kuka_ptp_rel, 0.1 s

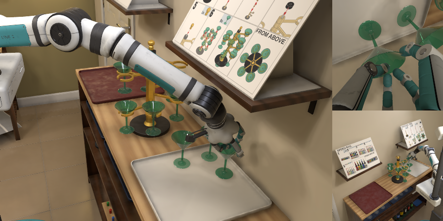R joints 28 71 46 42 49 -82, 833 -259 994, 51 30 -80, 69 41 59, 13, tips 0 -6 146, 45 -14 147, 11 15 147, -11 15 147, -44 -15 147. Torso joints 808. Base. Camera 417 -1045 1587, 21 85 -49, 97 -23 4

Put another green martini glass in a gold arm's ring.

PTP_REL {A1 0.40, A2 -1.60, A3 2.82, A4 0.78, A5 -0.65, A6 -1.46}
GRIP(13.3)
